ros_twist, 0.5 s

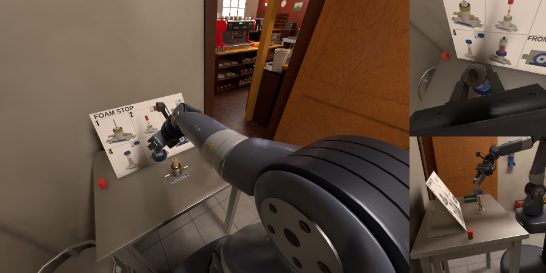R 478 106 207, 58 42 -70, 59 -81 0, 35. Camera 18 117 580, 70 -33 -63, -43 -91 0

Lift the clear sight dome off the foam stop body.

twist: {linear: {x: 0.028, y: 0.166, z: -0.138}, angular: {x: 0.00, y: 0.00, z: 0.32}}
gripper: {position: 0.026}
